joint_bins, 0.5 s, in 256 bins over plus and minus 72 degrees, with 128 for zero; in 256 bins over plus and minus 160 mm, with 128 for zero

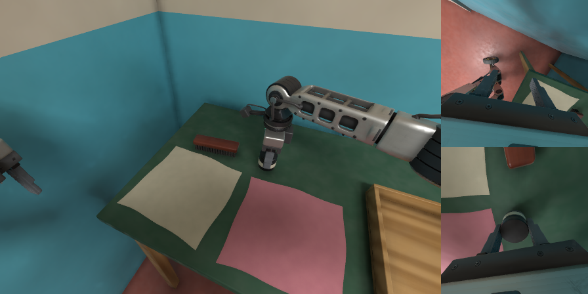R joints 72 26 -80 74 -106 88 -28, 527 -138 48, 0 0 -100, 97 -26 0, 51. L joints 99 93 -96 128 92 -93 -69, 301 369 157, 0 0 -100, 97 -26 0, 69. Torso joints 419. Base. Camera 123 0 476, 72 0 -69, 1 -100 0

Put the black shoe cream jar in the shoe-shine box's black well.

136 148 135 158 138 142 136 97 128 128 128 128 128 128 128 160 128 128 128 128
